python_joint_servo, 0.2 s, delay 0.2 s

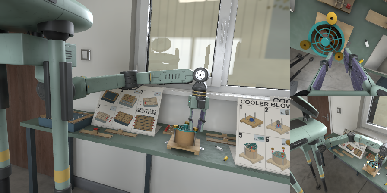R joints 23 96 85 74 85 97 -117, 530 -530 854, 0 0 -100, 33 -94 0, 31. Torso joints 591. Base. Camera -302 -538 1114, 94 30 -16, 32 -95 6
arm.servo_j([0.401, 1.684, 1.476, 1.290, 1.489, 1.694, -2.042])
arm.gripper.move(0.031)
torso.move(0.591)
base.move(0.000, 0.000, 0.000)

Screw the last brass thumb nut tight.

arm.servo_j([0.401, 1.691, 1.485, 1.290, 1.478, 1.688, -2.833])
